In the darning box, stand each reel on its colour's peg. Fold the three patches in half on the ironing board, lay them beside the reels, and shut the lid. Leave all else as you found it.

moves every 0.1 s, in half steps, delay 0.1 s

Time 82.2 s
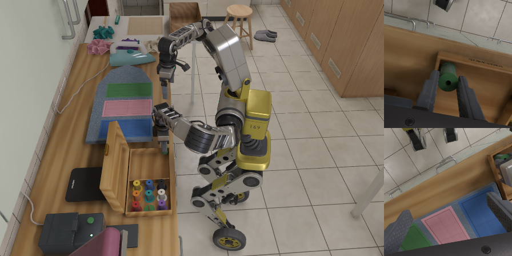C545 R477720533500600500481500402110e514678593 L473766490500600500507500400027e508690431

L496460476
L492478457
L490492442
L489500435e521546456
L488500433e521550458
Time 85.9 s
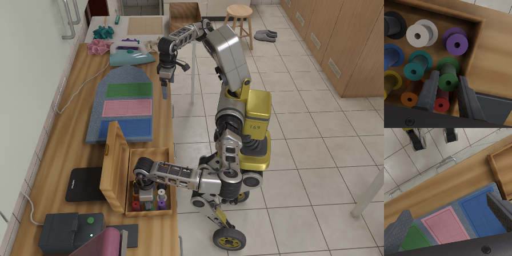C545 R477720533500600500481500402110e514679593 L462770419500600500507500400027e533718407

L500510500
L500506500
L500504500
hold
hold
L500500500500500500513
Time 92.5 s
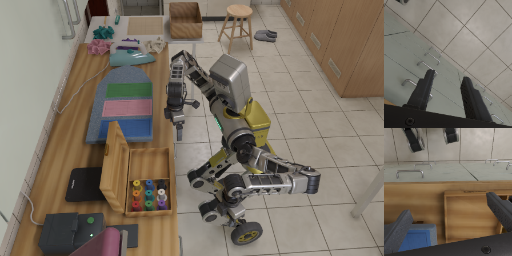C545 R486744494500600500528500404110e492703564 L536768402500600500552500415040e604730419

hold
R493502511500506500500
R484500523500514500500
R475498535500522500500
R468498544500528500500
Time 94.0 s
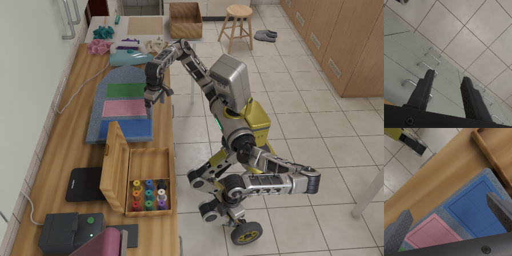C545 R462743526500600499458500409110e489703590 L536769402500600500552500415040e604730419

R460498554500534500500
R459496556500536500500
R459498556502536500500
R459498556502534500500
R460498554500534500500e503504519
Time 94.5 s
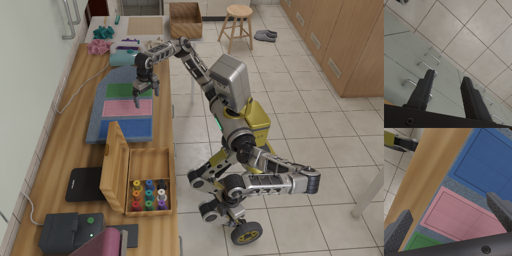C545 R450742541501600500430500428110e490704598 L536769402500600500552500415040e604730419

R460498554500536500500
R460498554501536502500
R459498556501534502500
R459498556500534500500
R459498556500534500500
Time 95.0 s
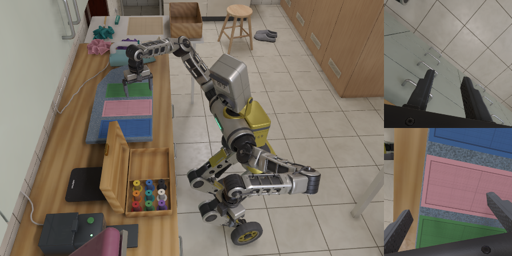C545 R439742556500600500411500455110e489706603 L536769402500600500552500415040e604730419

R460498554500534500500e487516511
R462498552500534500500
R465498549500532500500
R471498540502526500500
R479498528502518500500
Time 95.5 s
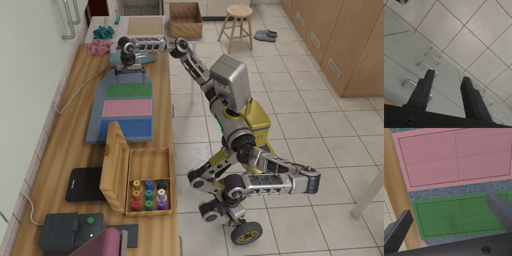C545 R429741570501600499401500485110e487710606 L536769402500600500552500415040e604730419

R485500519500512500500
R493500511500506500500
R497500503
hold
hold
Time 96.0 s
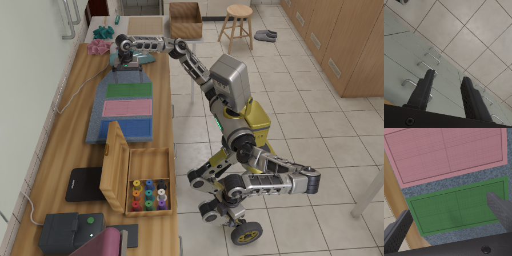C545 R426741573500600500400500493110e485711605 L536769402500600500552500415040e604730419

R499508506500500500460
R497516514500500500460
R494522523500500500460
R493528529500500500476
R492534533
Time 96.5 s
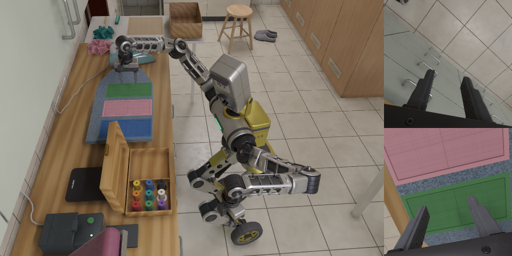C545 R425744577500600500400500492047e485712608 L536769402500600500552500415040e604730419

R489536536e496526532
R489534536e496528532
R491536535
R492538531
R493538527
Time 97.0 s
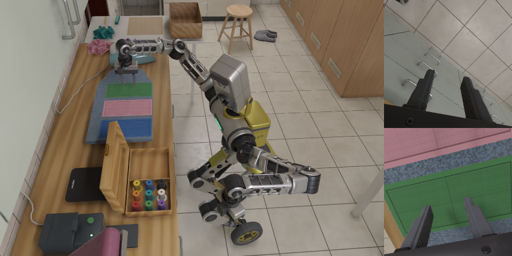C545 R422754586500600500400500492046e485718616 L536769402500600500552500415040e604730419

R494536517
R498534508e495524519
R500528502e496522516
R500518500
R500508498
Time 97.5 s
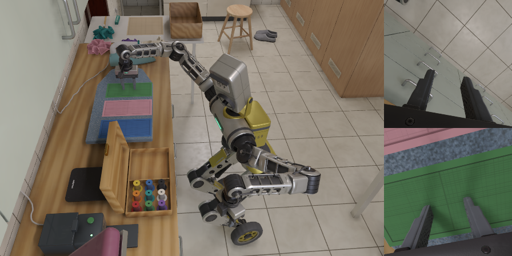C545 R421763589500600500400500492046e484724621 L536769402500600500552500415040e604730419

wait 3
R500502500
R500504500
R500506500
R500508500
R500508500500500500500
hold
hold
R500508500500500500497
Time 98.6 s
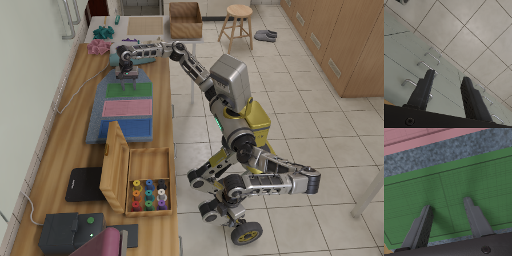C545 R421764589500600500400500493046e484724621 L536769402500600500552500415040e604730419

hold
R498508501500500500497
hold
R498508501500500500497
hold
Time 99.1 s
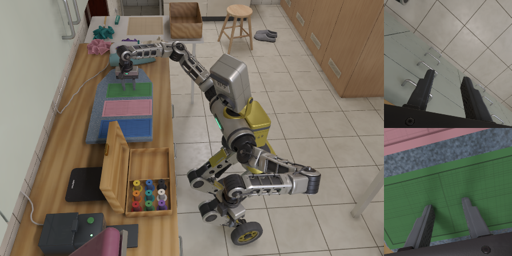C545 R421764589500600500400500492039e484724621 L536769402500600500552500415040e604730419

R498508500500500500497
hold
R498508501500500500497
hold
R500508502500500500497
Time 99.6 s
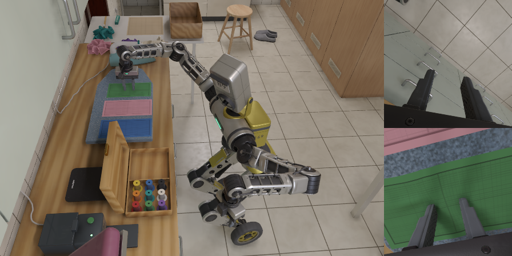C545 R421764589500600500400500492034e484724621 L536769402500600500552500415040e604730419

hold
R498508501500500500497
hold
R498508500502500500497
hold
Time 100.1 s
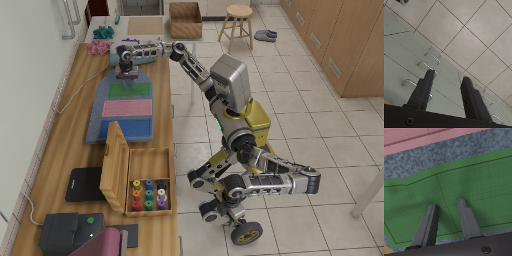C545 R421764589500600499400500492027e484724621 L536769402500600500552500415040e604730419

R498508501500500500497
hold
R498508501500500500497
hold
R498508500500500500497
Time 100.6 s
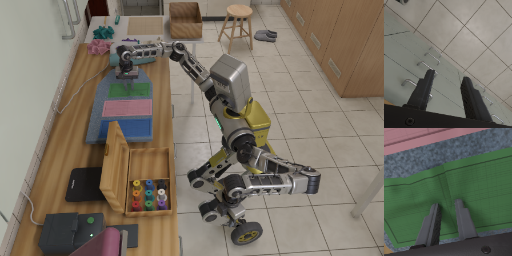C545 R421764589500600500400500492022e484724621 L536769402500600500552500415040e604730419

hold
R498508501500500500497
hold
R500508502500500500497
hold
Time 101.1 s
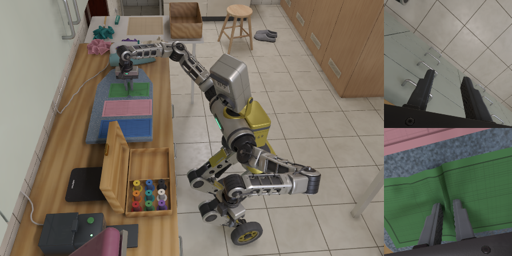C545 R421764589500600500400500492014e484724621 L536769402500600500552500415040e604730419

R498508501500500500497
hold
R498508500500500500497
hold
R498508501500500500497
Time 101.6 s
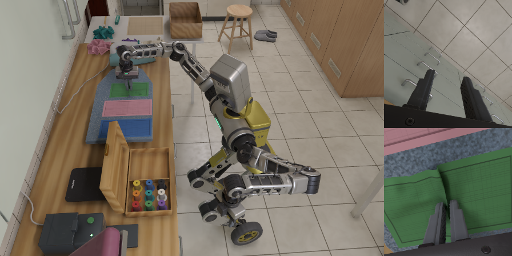C545 R422764589500600499400500492008e484724622 L536769402500600500552500415040e604730419

hold
hold
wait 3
R498508501502500500497
hold
R498502501
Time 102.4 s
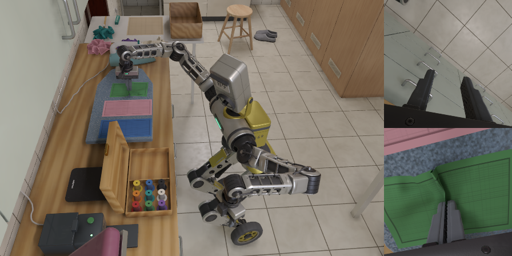C545 R421764589500600500400500492002e484724622 L536769402500600500552500415040e604730419

R498494501
R500484500500500502500
R500474498499500504500
R500470500499500506500
R500468500
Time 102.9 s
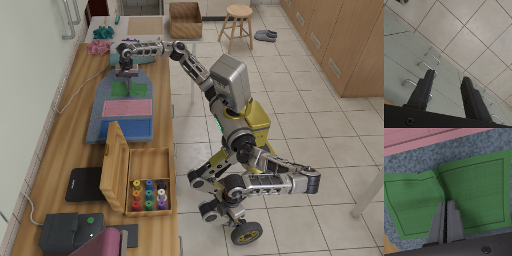C545 R421760589498600500400498492002e484723621 L536769402500600500552500415040e604730419

R500466500501500504500
R500466500501500504500
R500468500501500504500
R500468500499500504500
R500468500499500504500
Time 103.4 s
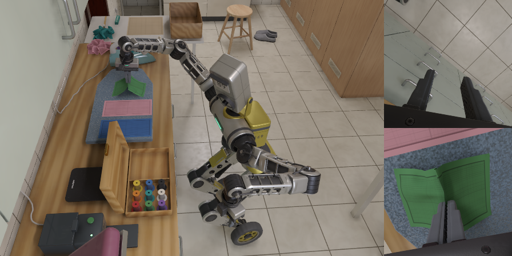C545 R421751589494600500400494492002e486720620 L536769402500600500552500415040e604730419

R500468500499500506500
R500468500500500506500
R500468500501500504500
R500468500501500504500
R500468500499500504500e507482487
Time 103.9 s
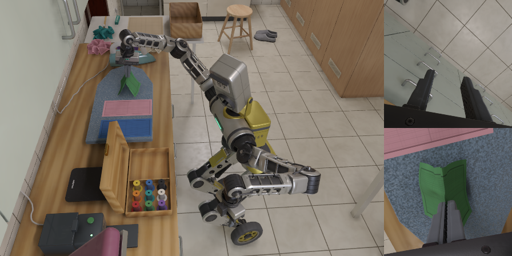C545 R421742589489599499401489492002e487718618 L536769402500600500552500415040e604730419

R500472500499500504500
R500476500
R500482500501500502500
R500488500
R500494500500500502500
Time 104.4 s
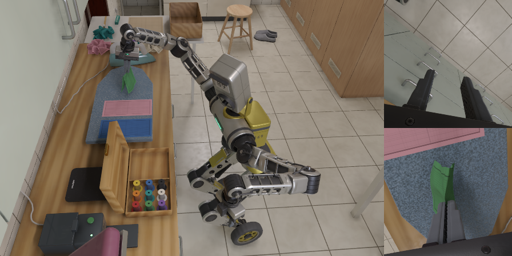C545 R421736589487599499401487492002e488714615 L536769402500600500552500415040e604730419

hold
hold
hold
hold
hold
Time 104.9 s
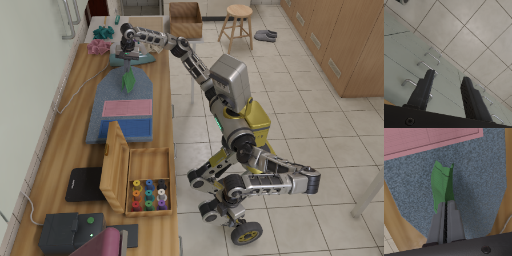C545 R421735589486599499401486492002e488714615 L536769402500600500552500415040e604730419

R498502500501498504500
R498504500500496508500
R500506500501492511500
R500508500500490515500
R498508500502490517500
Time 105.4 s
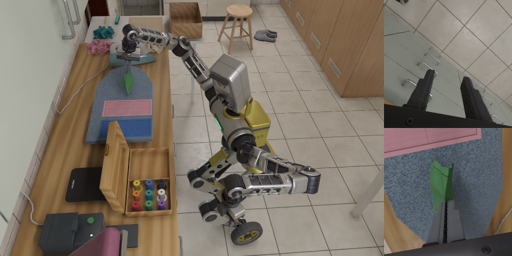C545 R421736589480598499403480488002e489715618 L536769402500600500552500415040e604730419

R498508500501488519500
R500508500501488519500
R504508501501490519500e510526535
R508508502500494516500e510530535
R512508501500496515500
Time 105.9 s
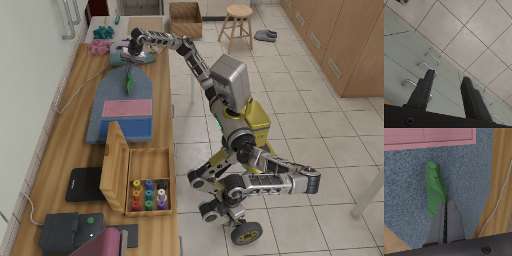C545 R421738589464593497409465479002e494719627 L536769402500600500552500415040e604730419

R518506500500498515500
R522506501499500514500
R522506501499500514500e513532530
R520508501499500514500e510534527
R520510501499500512500e510532525
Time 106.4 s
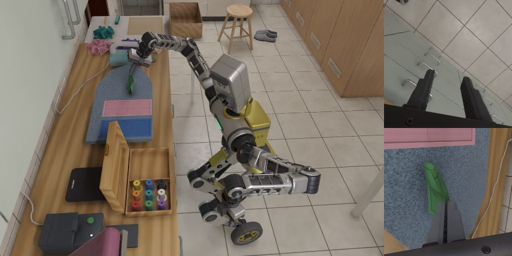C545 R427740589450587496416451478002e498726636 L536769402500600500552500415040e604730419

R520510503499500512500e511530523
R520512503499500512500e509532521
R518514500500500510500e510530519
R518514500500500510500e512530519
R518514500499500512500e508532516
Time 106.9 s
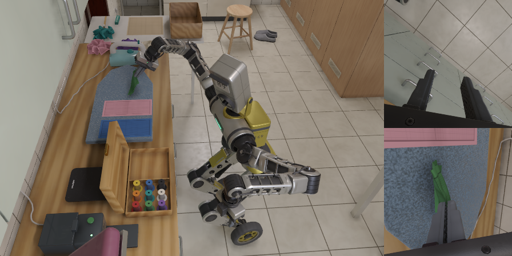C545 R432743590441581495422442479002e501735642 L536769402500600500552500415040e604730419

R518514500499500512500e508534516
R518514500500500510500
R518514500500500508500
R518516500500500506500
R518518502499500504500
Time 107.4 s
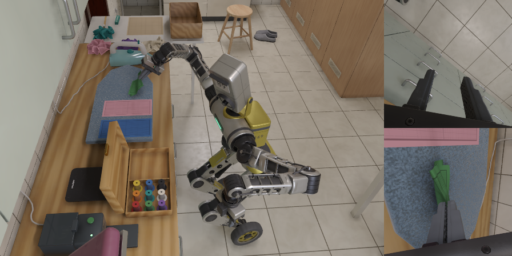C545 R437747590433574495428434479002e503743646 L536769402500600500552500415040e604730419

R518518502499500504500
R518520500
R518520500500500502500
R516520502500500502500
R516520502500500502500
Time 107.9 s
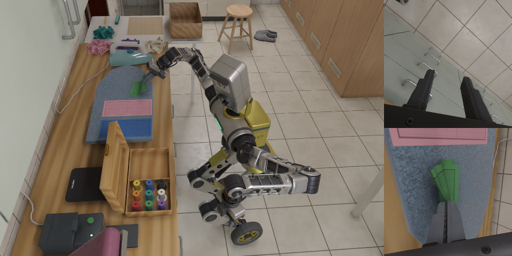C545 R442752591431572495430432479002e506749649 L536769402500600500552500415040e604730419

R518518500500500502500
R518518500501500502500
R518520500
R518520500
R520518503
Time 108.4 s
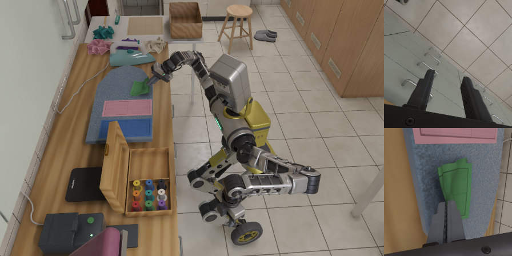C545 R447758591430571495431430479002e509755651 L536769402500600500552500415040e604730419

R520518503
R516516500
R513514499
R510510500
R508506502
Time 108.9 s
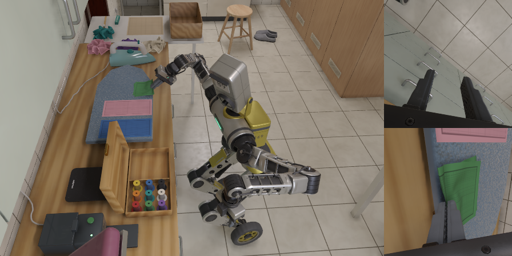C545 R451762591430571495431430479002e512760652 L536769402500600500552500415040e604730419

R504504501
hold
hold
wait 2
R500500500500500502534
hold
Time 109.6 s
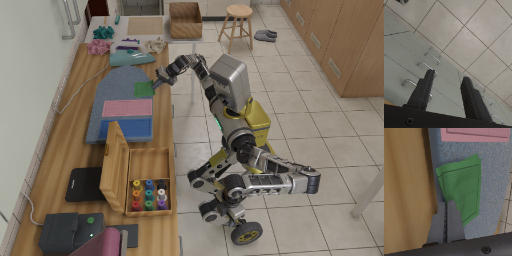C545 R452763592430571495431431479002e512761652 L536769402500600500552500415040e604730419

hold
hold
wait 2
R504498499499500496500
R511498499498502491500
R515498498499502487500
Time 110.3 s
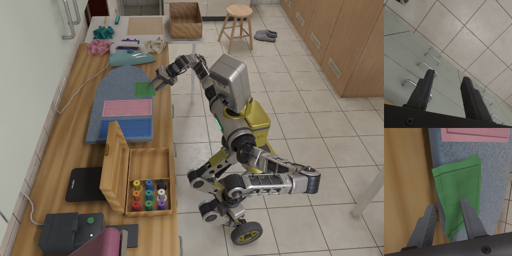C545 R453763592430571495431431479036e512761652 L536769402500600500552500415040e604730419

R519498497498502483500
R521496497498504483500
R521496497498504483500
R517498496499502487500
R511498499500502492500
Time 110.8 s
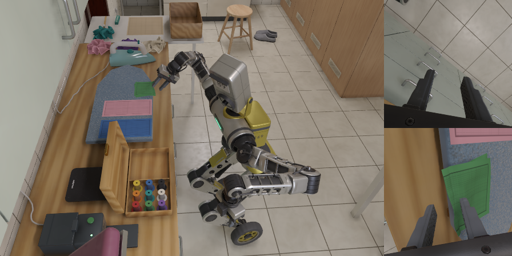C545 R458762591441581495421441483036e510756651 L536769402500600500552500415040e604730419

R504498499499502496500
R502500500
hold
hold
R499490496500500494510
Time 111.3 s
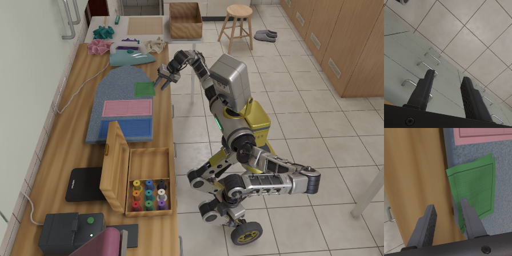C545 R459762591444583496419444484036e509755651 L536769402500600500552500415040e604730419

R500478492500502490500
R500466485500504485500
R499460481498504483500
R488468472499504481500
R475480467500504482500
